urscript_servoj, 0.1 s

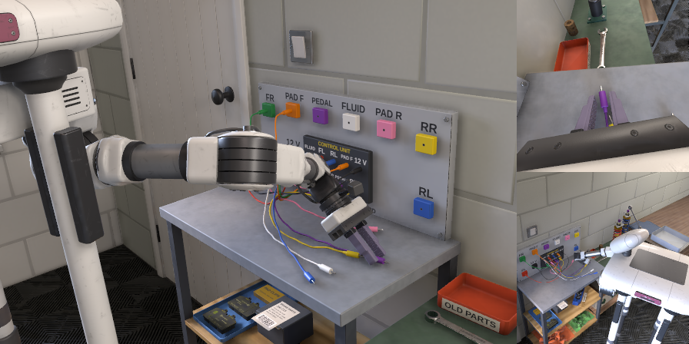R joints 87 96 -112 103 -129 90 123, 595 -459 16, -13 -69 -71, -98 18 0, 24. Torso joints 599. Camera -343 -784 572, 79 51 -34, 52 -85 -7
servoj([1.5131, 1.6728, -1.9550, 1.8015, -2.2454, 1.5778, 2.1527])
rq_move(200)
set_torso([0.599])

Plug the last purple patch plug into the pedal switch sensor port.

servoj([1.5107, 1.6715, -1.9550, 1.8024, -2.2434, 1.5790, 2.1536])
rq_move(255)
